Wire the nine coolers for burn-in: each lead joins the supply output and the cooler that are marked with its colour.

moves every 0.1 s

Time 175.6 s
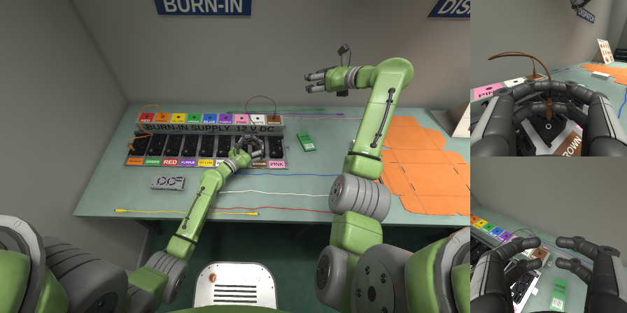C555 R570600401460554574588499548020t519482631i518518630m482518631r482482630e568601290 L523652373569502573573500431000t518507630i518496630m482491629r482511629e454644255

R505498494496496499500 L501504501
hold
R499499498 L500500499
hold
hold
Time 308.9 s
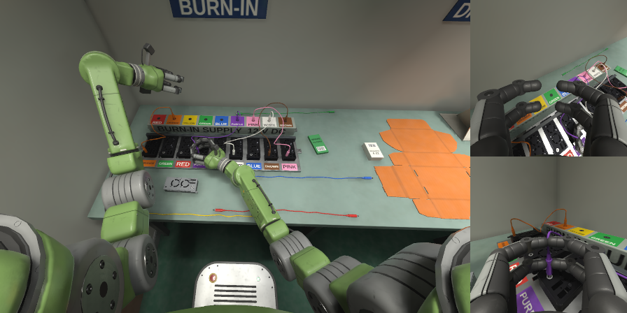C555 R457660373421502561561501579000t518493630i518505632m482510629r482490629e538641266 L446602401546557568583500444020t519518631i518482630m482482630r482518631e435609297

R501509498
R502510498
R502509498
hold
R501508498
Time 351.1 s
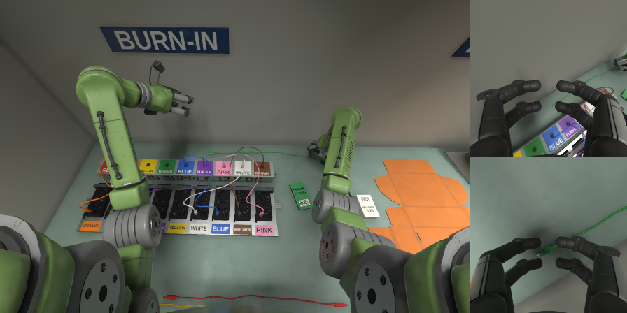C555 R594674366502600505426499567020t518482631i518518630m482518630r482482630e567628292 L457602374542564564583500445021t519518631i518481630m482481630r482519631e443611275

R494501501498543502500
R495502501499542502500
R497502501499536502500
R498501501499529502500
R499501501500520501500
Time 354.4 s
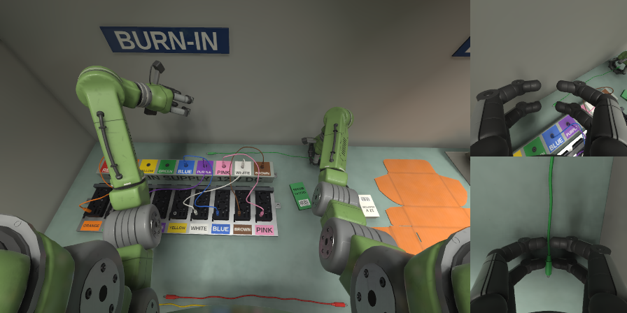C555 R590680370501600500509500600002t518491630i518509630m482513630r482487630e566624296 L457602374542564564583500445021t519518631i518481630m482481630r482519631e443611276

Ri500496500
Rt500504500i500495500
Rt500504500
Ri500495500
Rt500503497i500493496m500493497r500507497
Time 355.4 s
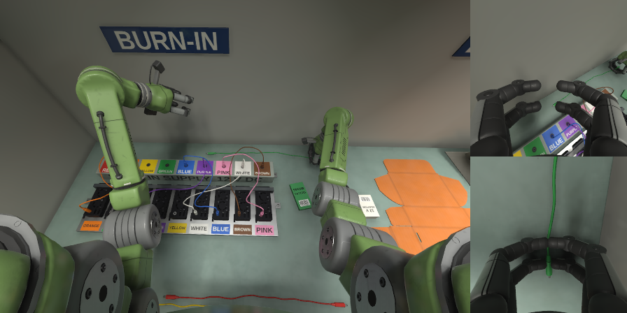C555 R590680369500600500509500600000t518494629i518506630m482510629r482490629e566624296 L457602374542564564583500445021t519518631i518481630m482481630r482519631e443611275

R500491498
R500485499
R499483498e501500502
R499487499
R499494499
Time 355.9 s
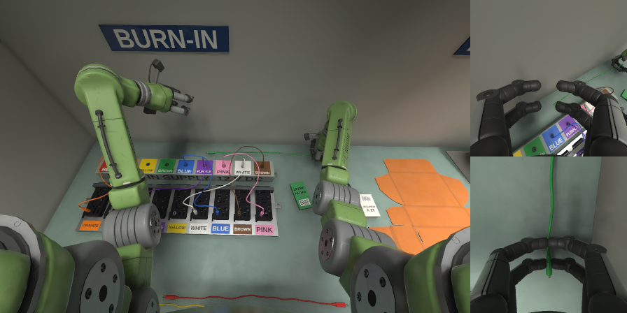C555 R590673369500600500509500600000t518494629i518506630m482510629r482490629e566623296 L457601374542564564583500445021t519518631i518481630m482481630r482519631e443610276

R500497499
hold
hold
hold
R499488495
R499475491501500501500
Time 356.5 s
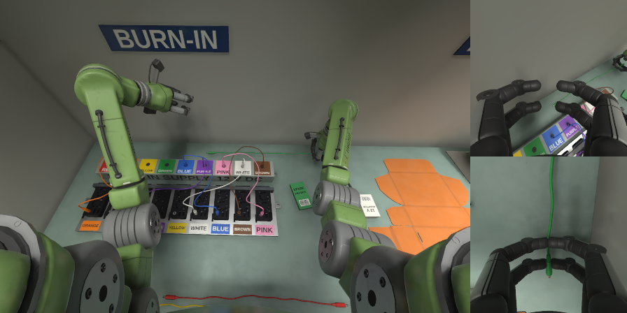C555 R590670368500600500509500600000t518494629i518506630m482510629r482490629e566623296 L457601374542564564583500445021t519518631i518481630m482481630r482519631e443610275

R499462489502502504500
R498452489503505507500
R497446491505508511500
R496445493506510515500
R496444494507510516500
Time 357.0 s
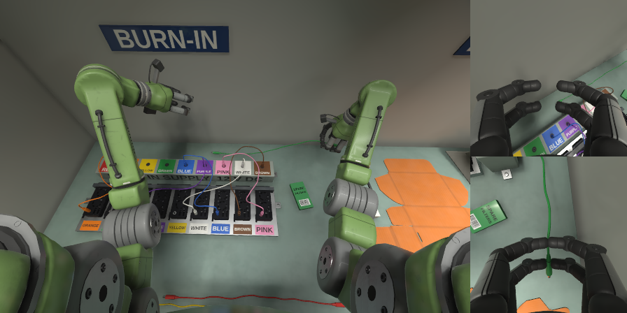C555 R588643364482598511522493597000t518494629i518506630m482510629r482490629e570613292 L457601374542564564583500445021t519518631i518481630m482481630r482519631e443610276

R495444494507510516500
R494445493506510516500
R493445493506510515500
R493445493506509514500
R493446492506508514500
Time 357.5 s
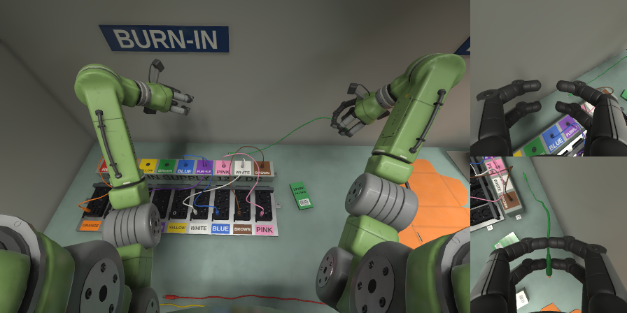C555 R584613362461588528541490590000t518494630i518506630m482510629r482490629e574595285 L457601374542564564583500445021t519518631i518481630m482481630r482519631e443610276

R492447492506508513500
R492447492506508513500
R492447492506508513500
R492448492505508512500
R491448491505508512500
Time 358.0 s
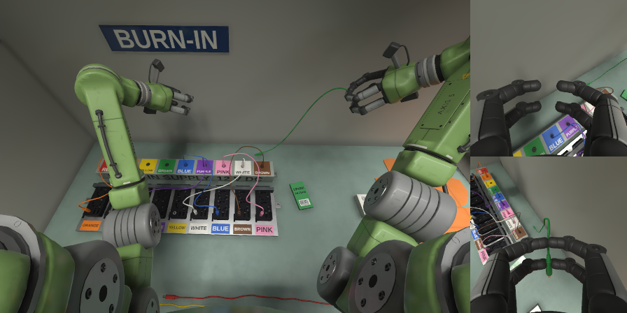C555 R579584358448573544557492582000t518494630i518506630m482510629r482490629e575583279 L457601374542564564583500445021t519518631i518481630m482481630r482519631e443610276

R492448491506508513500
R492448492506508513500
R492448491506508513500
R491447491506508512500
R492451491506507511500
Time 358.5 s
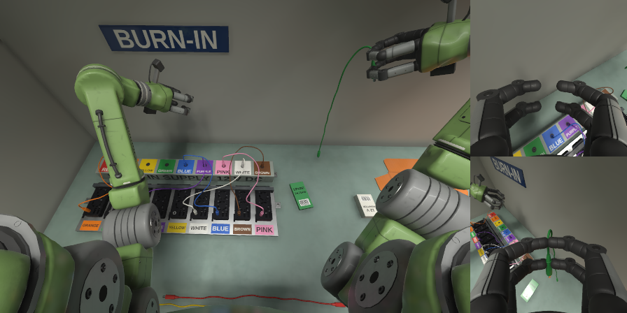C555 R575558355441556558569498572000t518494630i518506630m482510629r482490629e579579278 L457601374542564564583500445021t519518631i518481630m482481630r482519631e443610276

R495470494504504507500
R498490497502502503500
hold
hold
hold
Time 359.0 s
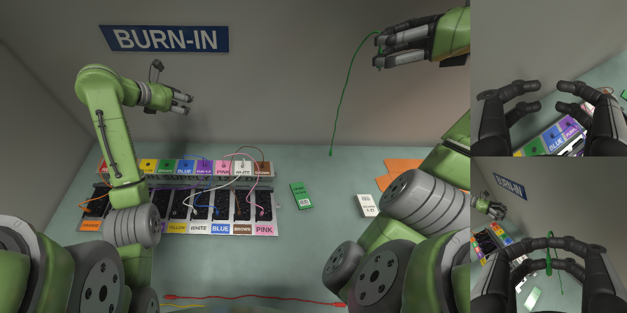C555 R574550354440550563573500569000t518494630i518506630m482510629r482490629e580579277 L457601374542564564583500445021t519518631i518481630m482481630r482519631e443610276

hold
R499500498
hold
hold
R499500499
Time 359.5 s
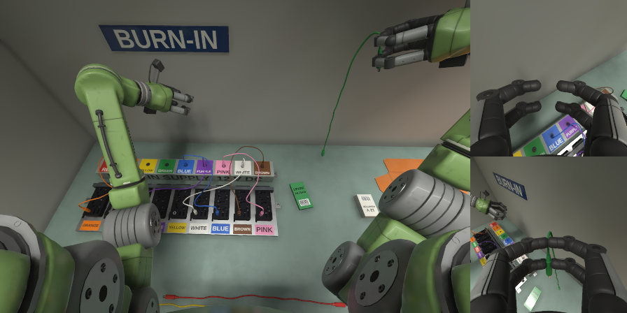C555 R574550354440550563573500569000t518494630i518506630m482510629r482490629e580579277 L457601374542564564583500445021t519518631i518481630m482481630r482519631e443610276

hold
hold
B499500500
B493498500
B484495500
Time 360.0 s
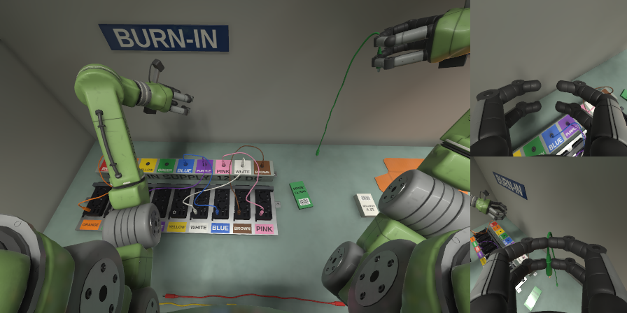C555 R574551353440550563572500569000t518494630i518506630m482510629r482490629e580579277 L457601373542564564583500445021t519518631i518481630m482481630r482519631e443610275

B473493500
B463490500
B455488500
B448486500
B442484500
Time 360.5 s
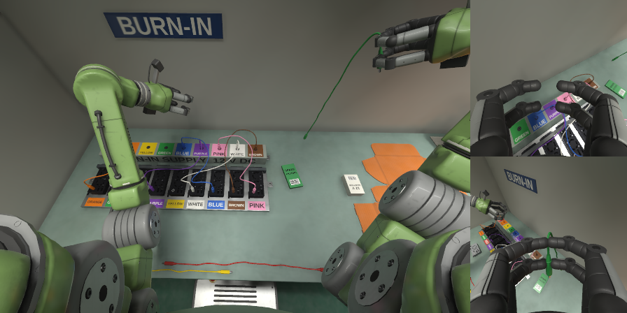C555 R574550353440550563572500569000t518494630i518506630m482510629r482490629e579579280 L457601373542564564583500445021t519518631i518481630m482481630r482519631e442610278

B439483501
B438483501
B436483500
B437483500
B440483500
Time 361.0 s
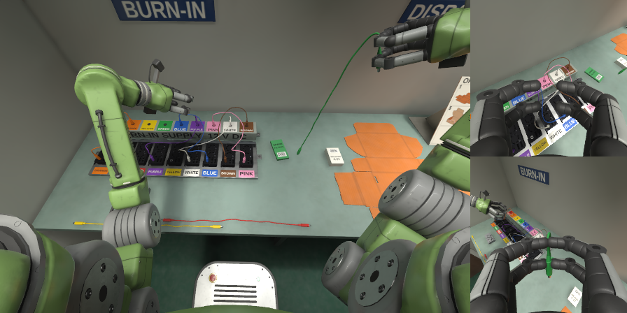C555 R574550354440550563572500569000t518494630i518506630m482510629r482490629e579579281 L457601374542564564583500445021t519518631i518481630m482481630r482519631e442610280

B444485501
B451487500
B459489500
B467491500
B476494501
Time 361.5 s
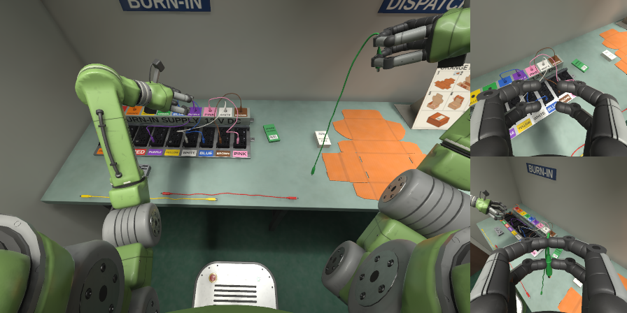C555 R574550354440550563572500569000t518494630i518506630m482510629r482490629e579579280 L457600374542564564583500445021t519518631i518481630m482481630r482519631e442610279

B486496500
hold
hold
hold
hold
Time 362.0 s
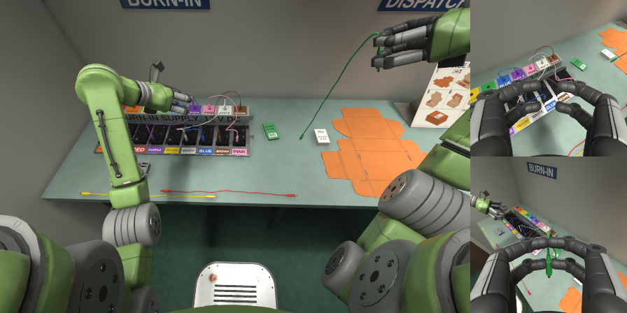C555 R574551354440550563573500569000t518494630i518506630m482510629r482490629e580579277 L457601374542564564583500445021t519518631i518481630m482481630r482519631e443610276

hold
hold
hold
hold
hold
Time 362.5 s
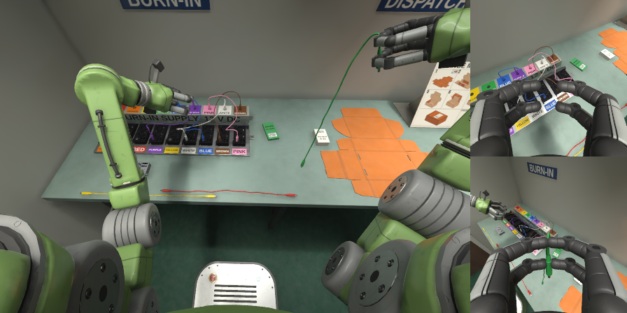C555 R574550354440550563573500569000t518494630i518506630m482510629r482490629e580579278 L457601374542564564583500445021t519518631i518481630m482481630r482519631e443610276

hold
hold
hold
R487499497500499500500 L489504496499503503500
R472500498500498500500 L477511494497507506500
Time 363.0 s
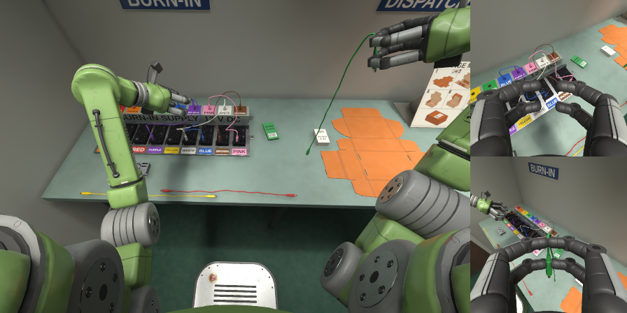C555 R570551354440550562572500570000t518494630i518506630m482510629r482490629e578580278 L454602373542566562581502442021t519518631i518481630m482481630r482519631e442610276

R455501499500496499500 L464518492495512509500
R441501499499495499500 L453524490493515513500
R434501499499495499500 L447527488492516514500
R434501498499495499500 L447527487492516514500
R436501497499494499500 L449526487493516515500
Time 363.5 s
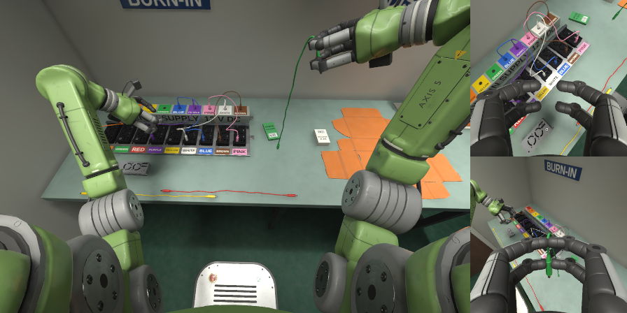C555 R538552353436552556566500575000t518494630i518506630m482510629r482490629e567586282 L429617367539583540560510421021t519518631i518481630m482481630r482519631e434604280

R438501497500494499500 L450526487493517515500
R438501498500495500500 L450527487492516515500e484486511
R437501498499495500500 L450527487492516515500
R437501498499494499500e467510528 L450527487493516515500e486486508
R438502498500494499500e465509528 L449527487493516515500e487490508
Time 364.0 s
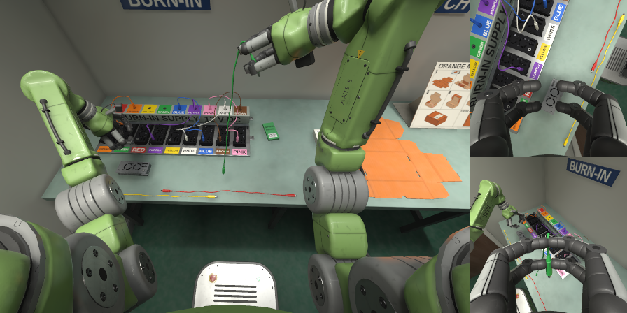C555 R503553353431554549558499582000t518494630i518506630m482510629r482490629e549589290 L400632360525595517529510405021t519518631i518481630m482481630r482519631e425597286

R438501499500495500500 L450527487492516516500
R438501499499495500500 L449527486492516516500
R438500498500495499500e462498509 L449526485493516516500e492508507
R438501497500495499500 L453524487494515515500
R438501497500495500500 L471515492496510510500
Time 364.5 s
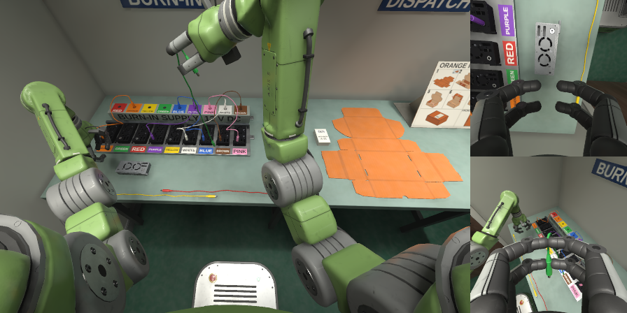C555 R471554352429556542550499586000t518494630i518506630m482510629r482490629e529588295 L375645352504600501500501400021t519518631i518481630m482481630r482519631e417599291

R439501499500495500500 L491504497
R440502499499495500500
R444506498499494499500
R466520498499493495500
R494534499499493491500
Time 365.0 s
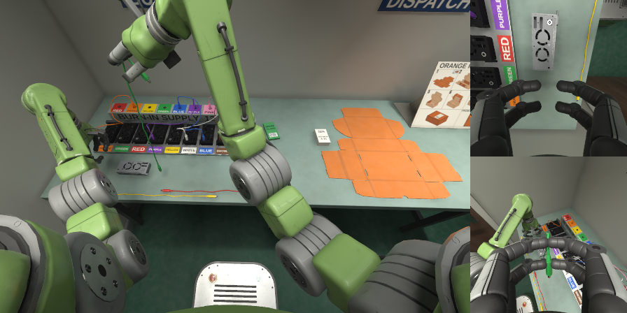C555 R442561351428562531539499592000t518494630i518506630m482510629r482490629e513584295 L373647352500600500497500400021t519518631i518481630m482481630r482519631e417600291

R522539499498494490500
R540538499498495491500
R547536498498496491500 L502498499
R544533498497497491500
R528521499498498493500
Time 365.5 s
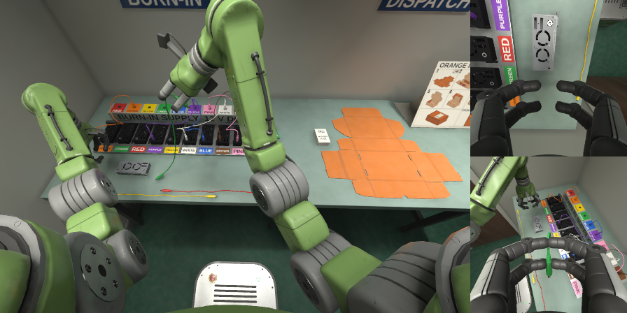C555 R461581351437574524532497595000t518494630i518506630m482510629r482490629e522592292 L372647352500600500497500400021t519518631i518481630m482481630r482519631e416600291

Re502506505 Le497514504
Re497503507 Le497513504
hold
hold
R503499498
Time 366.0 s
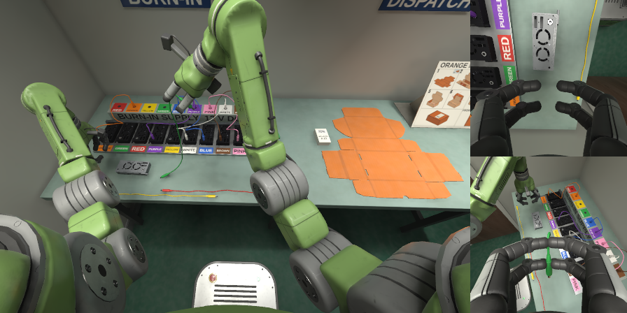C555 R462581351438575523531497595000t518494630i518506630m482510629r482490629e523593293 L372646352500600500497500400021t519518631i518481630m482481630r482519631e417603291

hold
L502498498
L503498498
hold
hold
hold
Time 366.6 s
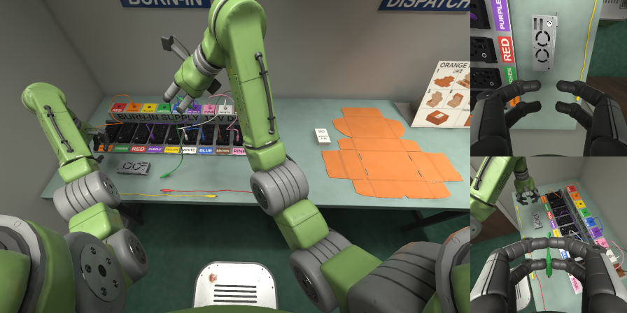C555 R462581351438575523531497595000t518494630i518506630m482510629r482490629e523593293 L373646352500600500497500400021t519518631i518481630m482481630r482519631e417603291

R521515498499498496500
R540531498498497492500
R547536498498496491500e525504482 Le499501501
R547536498498496490500 L503498499
R547537497498496490500 L509501499
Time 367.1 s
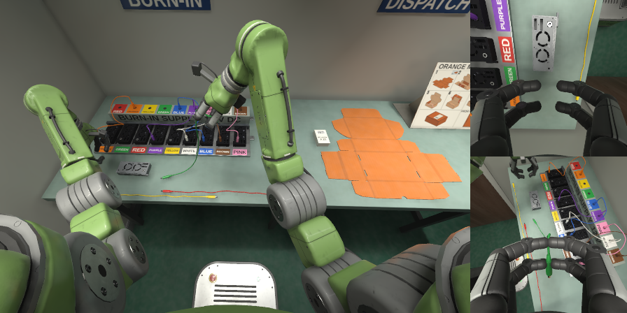C555 R480598350447583518526495597000t518494630i518506630m482510629r482490629e533598286 L373647352500600500497500400021t519518631i518481630m482481630r482519631e417605291

R546538497497496490500 L518505498
R546537498497497489500 L528505499
R546537498498497489500 L538507498
R547537498498496490500 L542508498
R547537498498496490500 L542508498
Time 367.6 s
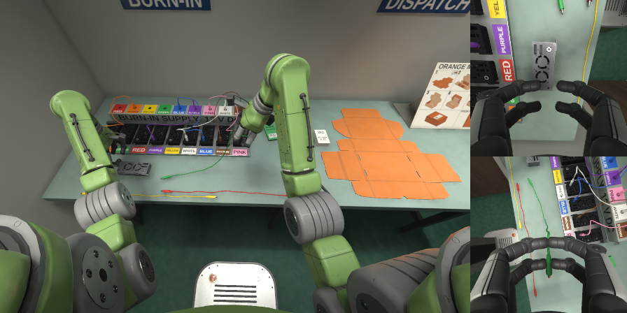C555 R505618349462592511518496598000t518494630i518506630m482510629r482490629e542603279 L389651351500600500497500400021t519518631i518481630m482481630r482519631e426609287

R546537498498496489500 L541509498
R545537498498497489500 L540509498
R545537497498497490500 L540509498
R546536497498496490500 L541508498e517510492
R546536497498496490500 L541509498
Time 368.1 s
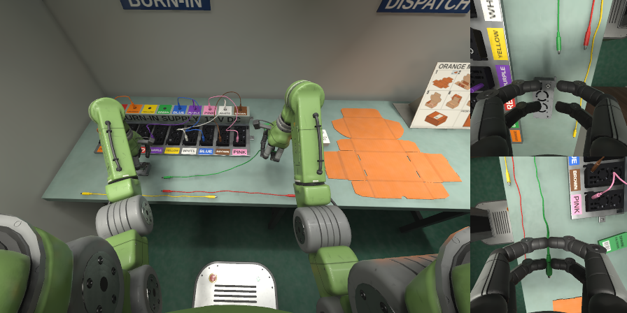C555 R530639348480598505510497599000t518494630i518506630m482510629r482490629e547611275 L411656351499600500497500400021t519518631i518481630m482481630r482519631e437614281

R546536498498497490500 L541509498
R545536498498497490500 L541508499
R545536498498497490500 L540509498
R544534497498497491500 L540509498
R542529498499498494500 L539509498
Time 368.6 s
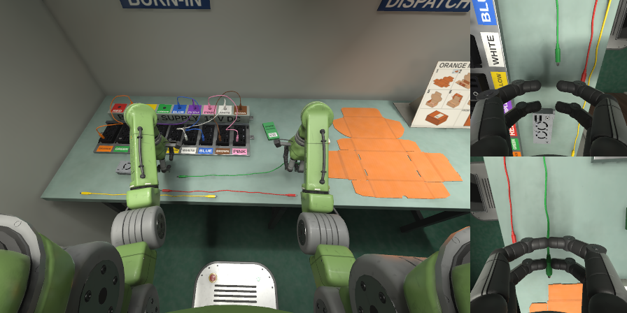C555 R555658347496600500504500600000t518494630i518506630m482510629r482490629e552623275 L433661350499600500497500400021t519518631i518481630m482481630r482519631e445616276

R535522498500499496500 L532507498
R527516498 L522504498
R517509499 L512502499
R509504499 L506501499
R504501499 L503501499
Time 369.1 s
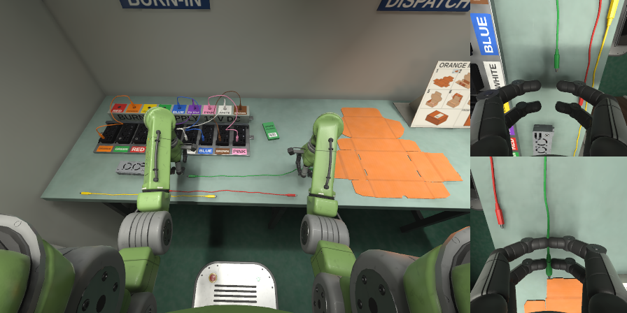C555 R569667347499600499503501600000t518494630i518506630m482510629r482490629e555629275 L444663350500600500497500400021t519518631i518481630m482481630r482519631e448617275

R501500499 L501500499
hold
hold
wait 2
L498500500
hold
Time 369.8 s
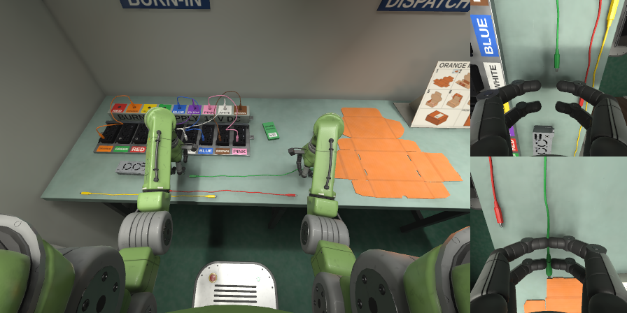C555 R569667347500600500503500600000t518494630i518506630m482510629r482490629e555629275 L444663350500600500497500400021t519518631i518481630m482481630r482519631e448617275

L499500499
hold
hold
L511503497500499500500
L523507494500498500500
L538511491500498500500
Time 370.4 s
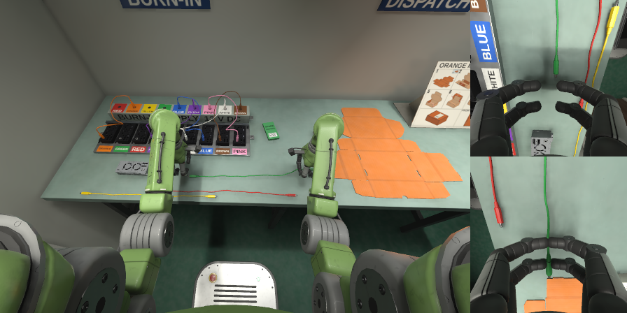C555 R569667347500600500503500600000t518494630i518506630m482510629r482490629e556629275 L447665349500600499498499400021t519518631i518481630m482481630r482519631e450618273

L545514490500497500500
L534517491
L515517494500499499500
L502513497501499499500
L497507498
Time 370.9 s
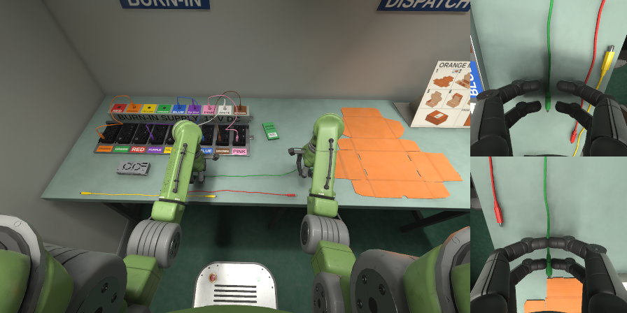C555 R569667347500600500503500600000t518494630i518506630m482510629r482490629e555629275 L462674346500600500502500400021t519518631i518481630m482481630r482519631e453621270

L497503499
L498501499
hold
hold
L499502499
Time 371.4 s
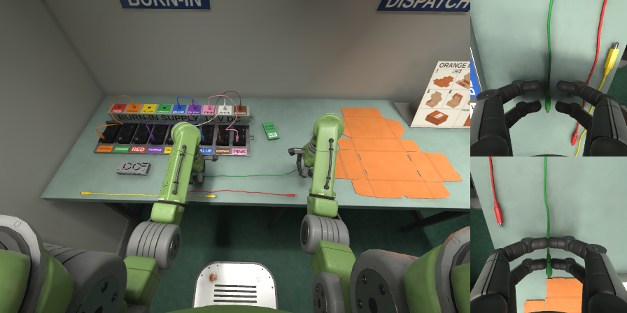C555 R569667347500600500503500600000t518494630i518506630m482510629r482490629e555629275 L462675346500600500502500400021t519518631i518481630m482481630r482519631e453621269

L499504500
L499507500
L499509499
L500509499
L500507499
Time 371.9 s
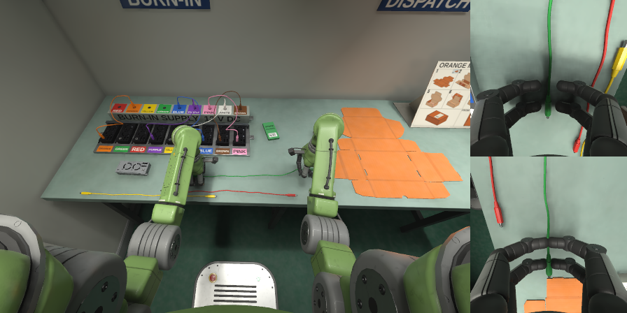C555 R569667347500600500503500600000t518494630i518506630m482510629r482490629e555629275 L461679346500600500502500400021t519518631i518481630m482481630r482519631e453623269

hold
L500502498499500500500
Lt500498500i500502500m500502500r500498500
Lt500496500i500505500m500505500r500496500
hold
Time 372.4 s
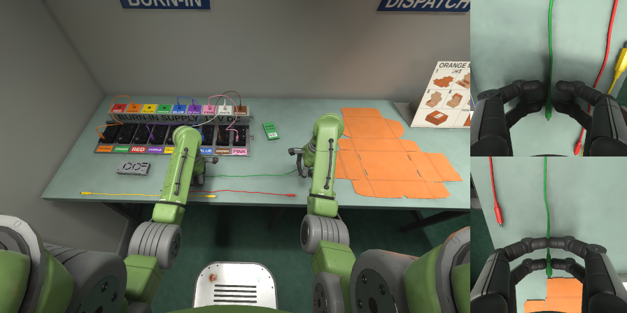C555 R569667347500600500503500600000t518494630i518506630m482510629r482490629e555629276 L461679346500600500502500400017t519516630i518483630m482483630r482517630e453623270

Lt500497501i500504501m500504501r500496501
Lt500497501i500504501m500504501r500496501
Li500504501m500504501r500496501
Lt500497500i500505500m500505500r500495500
Lt500496500i500505500m500499500r500500499
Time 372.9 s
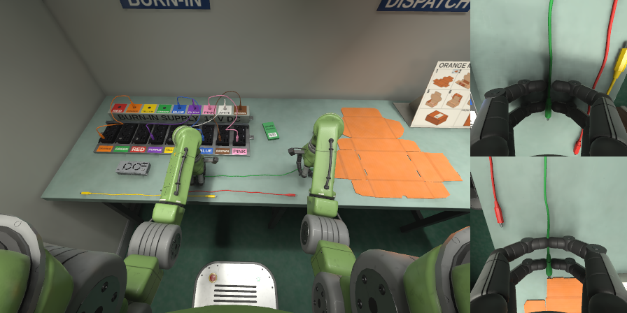C555 R569667347500600500503500600000t518494630i518506630m482510629r482490629e555629276 L461679346500600500502500400006t519512631i518489631m482488631r482512631e453623270

Lt500496500i500505500m500499500r500501500
Rt500518486 Lt500496500i500505500
Lt500496500i500505500
Ri500473478r500526481 Lt500496500i500505500
Lt500501500i500501500
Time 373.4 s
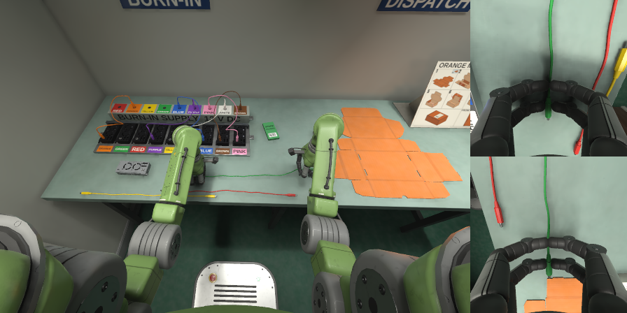C555 R569667347500600500503500600000t518494630i518506630m482510629r482490629e555629276 L461679346500600500502500400000t519508631i518493631m482487631r482513631e453623270

Lt500493495i500512493m500512494r500488494
Lt500486489i500522483m500522485r500478485
Lt500481485i500528476m500528478r500472478
L499501498m500526480r500474480
L500496498i500526478
